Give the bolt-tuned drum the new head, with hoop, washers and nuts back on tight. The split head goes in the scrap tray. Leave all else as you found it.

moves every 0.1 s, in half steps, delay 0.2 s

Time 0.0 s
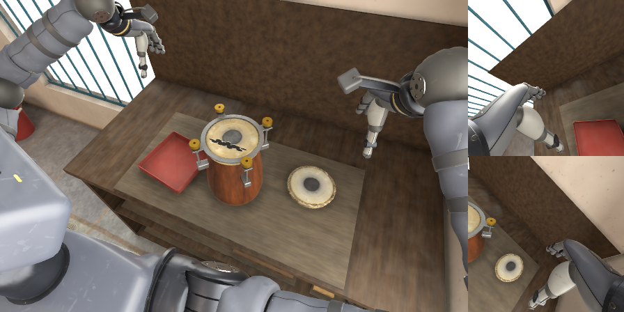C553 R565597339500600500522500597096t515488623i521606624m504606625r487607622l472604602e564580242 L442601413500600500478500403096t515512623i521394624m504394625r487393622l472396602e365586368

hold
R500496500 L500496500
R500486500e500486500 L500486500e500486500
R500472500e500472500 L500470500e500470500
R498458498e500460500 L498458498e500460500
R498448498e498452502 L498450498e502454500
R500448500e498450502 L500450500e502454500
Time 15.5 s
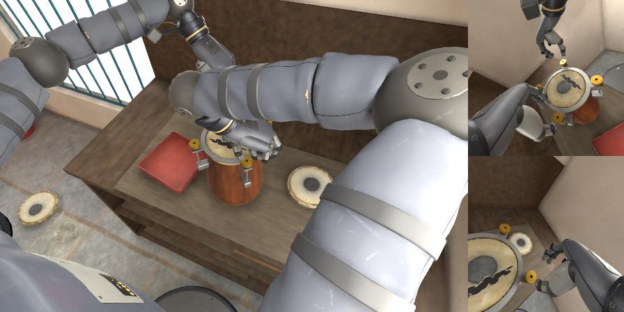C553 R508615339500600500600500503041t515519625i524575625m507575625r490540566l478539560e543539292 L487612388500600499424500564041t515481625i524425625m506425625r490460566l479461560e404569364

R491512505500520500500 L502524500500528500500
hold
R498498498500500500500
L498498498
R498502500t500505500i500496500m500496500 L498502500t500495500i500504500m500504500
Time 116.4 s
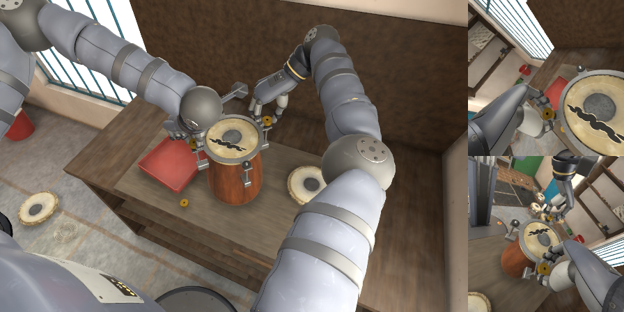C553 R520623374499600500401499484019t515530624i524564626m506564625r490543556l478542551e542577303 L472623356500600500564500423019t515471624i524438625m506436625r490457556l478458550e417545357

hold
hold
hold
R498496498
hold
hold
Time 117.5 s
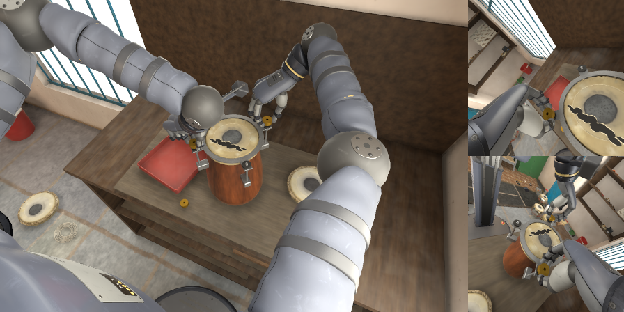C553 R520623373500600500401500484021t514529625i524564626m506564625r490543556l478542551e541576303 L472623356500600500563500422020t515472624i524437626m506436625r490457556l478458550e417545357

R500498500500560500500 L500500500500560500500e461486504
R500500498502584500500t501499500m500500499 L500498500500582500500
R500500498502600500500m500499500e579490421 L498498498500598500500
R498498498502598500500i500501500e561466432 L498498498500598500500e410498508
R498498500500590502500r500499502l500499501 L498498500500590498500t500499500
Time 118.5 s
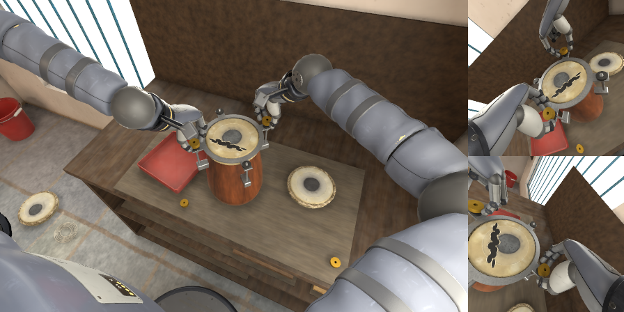C553 R520622373501600499456501590027t514525625i524568626m506567625r490542558l478541552e565568280 L472623356499600500444500417025t515474624i524434626m506433625r490457556l478458550e386544359

R500498500500574500500m500499500r500500502l500500501 L498500500498572500500e466486487
R502500500500572500500 L500500502500570500500
R502500502500568500500r500499501l501500501 L502500502500564500500
R500500502500562500500r500499501l501500501 L502498500500560498500i500501499e478548511
R498498500500560500500t501500500r500500502l500500502 L500500500500562498500i500501499e477578519
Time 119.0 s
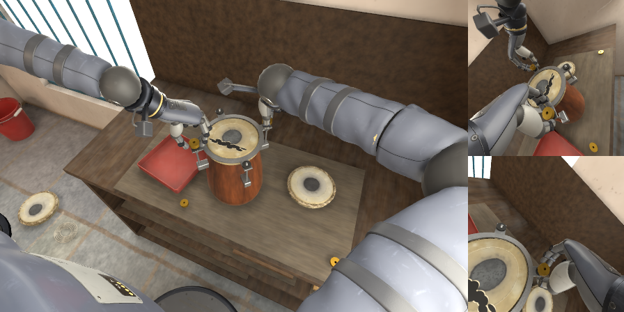C553 R520622373500600500522500598027t514526625i524568626m506567625r490542561l478541555e561557284 L472623355499600500404499471025t515473624i524434626m506433625r490457556l478458550e375544356

R498500500498566500500r500500502e457490540 L498500502500568500500e486596522
R498500502498574500500 L498500502500574500500e507598521
R500500500500580500500r500499501 L498502500500580500500e523588520
R500500500500592500500r500499501l501499501 L500502500500594500500
R500500500500602500500 L500500498500604500500
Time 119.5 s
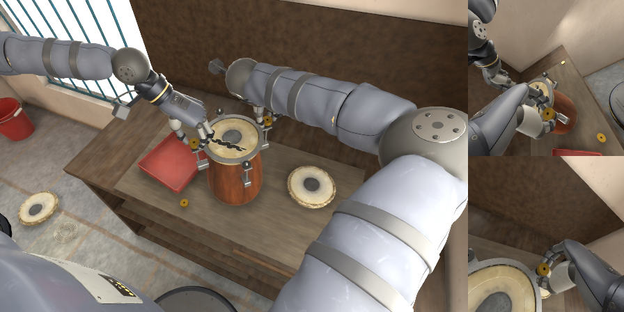C553 R520622373500600500574500567027t515526625i524568626m506567625r490542564l478541557e550556294 L472622356499600500404499530025t515474624i524435625m506433625r490457556l478458550e372562360

R498502500498596500500r500499501e428522550 L500500498500598500500e577518512
R500502500498578500500r500499501l500499501 L500500500500580500500i500498501r500501502l500501501
R500500498500546500500 L502500500500548500500
Rr500500501 Ll500501501
R500498498500502500500l501500501 L500498498r500500502l500500501
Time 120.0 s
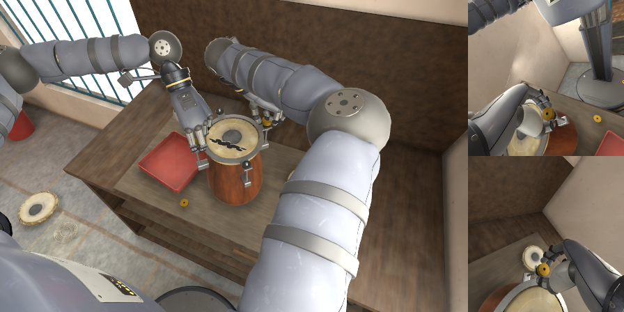C553 R520622373500600500600500491027t515526625i524568626m506567625r490540565l478540558e533560306 L472623356500600500457500590025t515474624i524434625m506433626r490457556l478458551e388573365

Ll501500501
Ll501500501
Lr500501501l501500501
hold
R502500500
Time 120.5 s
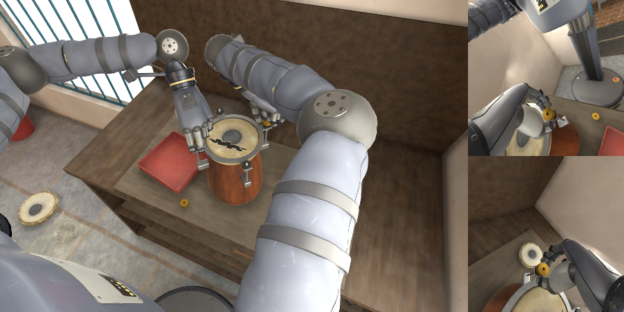C553 R520622373500600500599500484027t515526625i524568626m506567625r490540566l479539560e532561307 L472623355500600500464500593026t515474624i524433626m506433626r490458559l478459552e390573365

hold
hold
hold
R500500500500496500500t500507500i500493500m500495500 L500500500500498500500i500507500m500505500r500501507l500502507
R500500500500492500500 L500500500500494500500
R502500498500486500500t500502499i500493499m500495500 L500500500500486500500i500507499m500505500
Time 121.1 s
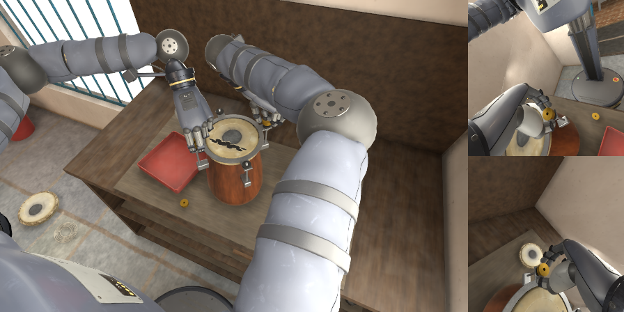C553 R520622373500600500599500484027t515526625i524568626m506567625r490540566l479539560e532561307 L472623356500600500464500593026t515474624i524433626m506433626r490459560l479459553e390573365

R502500498500478500500t500507498i500496499m500498499 L500500500502476500500t500497500i499504499m500501499r500500501
R500500500500460500500t501514496i499494498m500496498r500500498l500500498 L500500500502458500500t501489498i499506498m500504498r500500498l501500498e464492497
R498500502500442500500t501521494i499492497m500495497r500500497 L500500502500440500500t502483495i498508497m500507496r500500497
R500500500500420500500t502521494i498491497m500494497l501500497 L498500502500420498500t503482495i498509497m500508497r500500497l501500497e433478486
R500498500502404500500i498490497m499493497r500500497e567480446 L500500500500404498500t502482495i498511497m500509497r500500497l501500497
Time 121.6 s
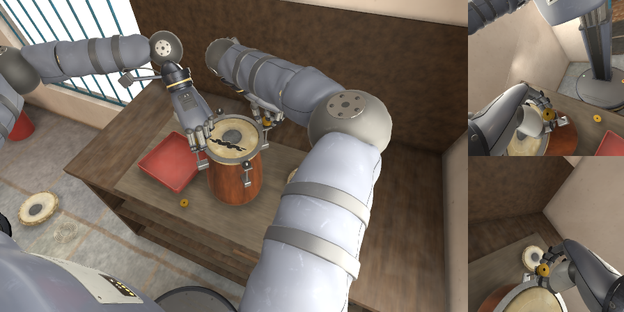C553 R520623373500600500600500503021t515528625i524563626m506563625r490540566l479539559e536559305 L472623355500600501447499585021t514473625i524438626m506437625r490460566l479461560e385572364

R502498500502408500500r500500497l501501497 L500498500500408500500r500500497
R500498500500418500500r500500497 L500498500500418500500t503483495r500500497l500500498e464450484
R500498500500426500500t501519494i499489496r500500497l500500498 L500500500500424500500r500500497l500500498
R500498500500428500500r500500497l500500498 L500500500500426500500
R500498500500428502500e541510458 L498500500500428500500r500499497l500499498e499482496
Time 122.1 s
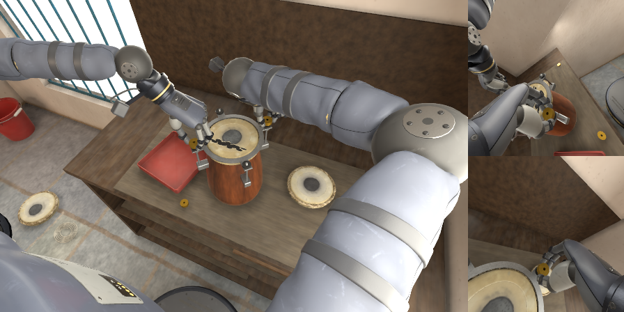C553 R520623373500600500569500572019t516529625i523564626m505563625r490540561l479540555e552555293 L472623355499600501403499524019t514472624i524438626m506437625r490460561l479461555e371563360

R500498500500428502500r500501498l500501498 L498500500500428500500
R500498500500428500500e527502466 L498500500500426500500
R498498500502426500500 L498500500500424500500i498511496r499499499l500499499
R498498500502424500500r499501499l500501499 L498498500500422500500
R498498500500424500500 L500500500500422500500
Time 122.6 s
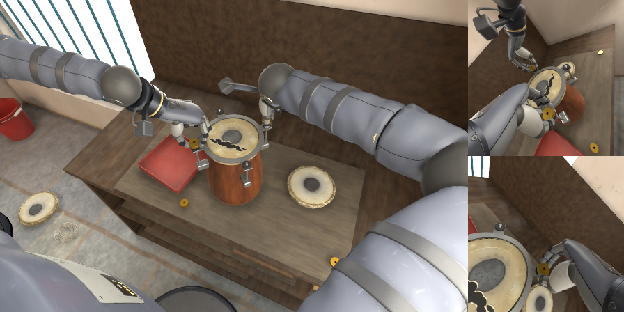C553 R520623373500600499510501599019t515530625i524564626m505563625r490541558l479541552e562558283 L472623355499600500408499460019t515472624i524438626m506437626r491459558l479460553e372558360

R498498500500424500500 L500500500500424500500t504483495r500499499l500499499
R498498500500424500500r500501499e500570512 L498498500500424500500
R498498500500418500500e490580525 L498500500500418500500
R498498500500412500500 L500498500500412502500
R500498498500404500500 L500498500500406502500e595496498
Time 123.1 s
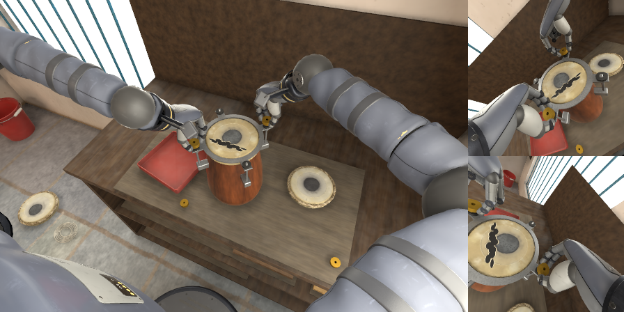C553 R520623373500600499445501583019t515530625i524564626m505563625r490542557l478542551e565569281 L472623356500600500456500410019t515472624i525438626m506437626r490458556l478458551e387557363

R498498498502394500500 L498500498500398500500e600468483
R498498498502396500500 L498500498500398500500e594436468
R498498498500408500500 L498498498500408500500e578438463
R498498498500434498500 L498498498500434500500
R498498498500468498500 L498498498500470500500
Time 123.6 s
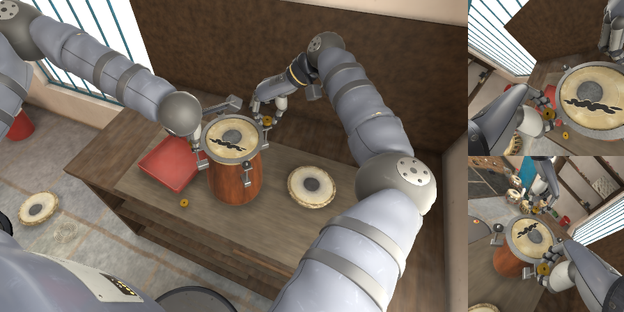C553 R520623374499600500401499511019t515530625i524564626m505563625r490542556l478542551e551578297 L472623356500600499540500409019t516472624i525438626m506437625r490458556l478458551e411550360

hold
L500498498500500500500
hold
hold
R500498498500504498500t501510498i499494499m500497499 L498498498500504500500t501491498i499505499m500504499
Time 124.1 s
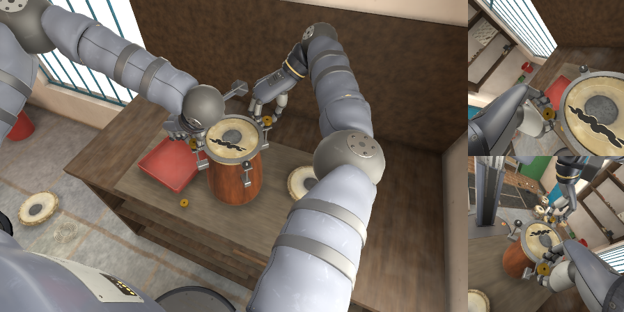C553 R520623374499600500402499481019t515529625i524564625m505562625r490542556l478542551e540577304 L472623356500600500565500424019t516472624i525438626m506437625r490458556l478458551e417546357

R500498498500508498500t500501500i500500501m500500501 L500498498500506500500t500499500i500500501m500501500
R500498498500514498500t500499500i500502500m500502500 L500498498500514500500t500501500i500499500m500498500
R500498498500524498500t500498499i500503499m500503499 L500500498500524500500t500503500i500498500m500497500e490490498
R502500498500542500500t500498499i500503499m500503499 L500500500500540500500i500498499
R502500498500560500500m500502500 L500500500500558500500t500502500m500498500
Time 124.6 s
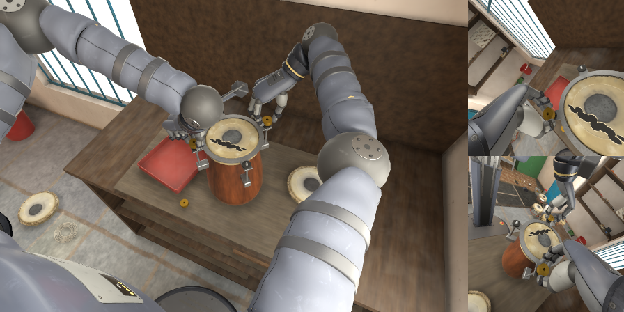C553 R520622374500600500401500486022t514527625i524565626m505564626r490542556l478542551e542577303 L472622356500600499561500421022t516473625i525436627m506436626r490458556l478458551e417546357

R502500498500584500500t501500500e577500431 L498500500500582498500t500499500e436488508
R500500498500600500500r500499502l500499501 L498500498500598498500i499497500m500498500r500501502l500501501
R498498498500598500500e563470433 L498498498500598500500r500500503
R498498500502590500500l500500501 L498498500500590500500i499498500r500501503l501502505
R498500502502584500500r500500502l500500502e526450463 L498500502500584500500r500501507l500501504e413508501
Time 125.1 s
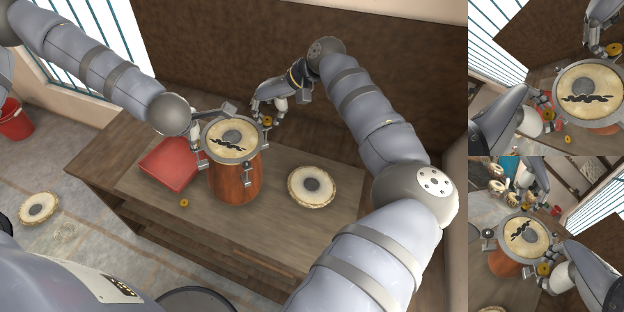C553 R520623373501600499411501546027t515525624i524568625m505566625r490542557l478541551e559577289 L472623356500600500505500400026t516475624i525434626m506433626r490458557l478458551e404543359

R500502500500580502500m501501500r500500504l500500503 L498502502500580500500i500501500l500501503
R500498500500578502500 L500500500500578498500l500500502
R498498500500578500500t500501500r500500503l500500503e490444502 L500500500500576500500r500500502e432510494
R498500500500578500500r500500502l501498503 L498500500500576500500m500501500l501500502e451492487
R500500502500578500500i499500500r500500502l501498503 L498500502498576500500r500500501
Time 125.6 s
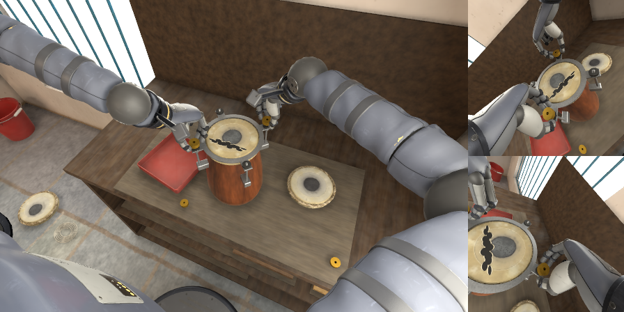C553 R520622373500600499468501595027t515525624i524568625m506567625r490541561l478541555e565565280 L472622355499600500433500426027t516474624i524433626m506432626r490460564l478460556e382546359

R502500502502574500500r500500502l501499503 L500500500498572500500l500500502
R500500502502568500500r500500502e469480532 L502500502500566500500m500500499
R500500500500564500500 L502498500500562498500l500500501e483534507
R500498500500562500500r500499501 L500500500500562498500e483566516
R500500500500568500500r500499501 L498500500500570500500e488596523
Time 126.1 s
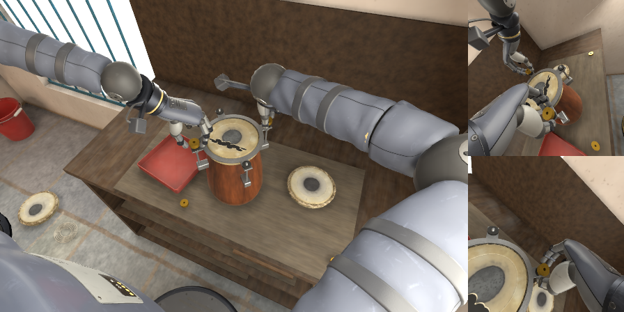C553 R520623373500600500534500594027t515526624i523568625m506567625r490541565l479539559e559557286 L472623355499600500402499482026t516474624i524433626m506433626r490460566l478460559e374546357

R500500502498576500500 L500500500500578500500t499499500e507602523
R500500502498582500500 L500502502500584500500e527588520
R500502500500594502500 L500502502500596500500
R500502500500602500500 L500500498500602500500
R500500500500594500500 L502498498500594498500
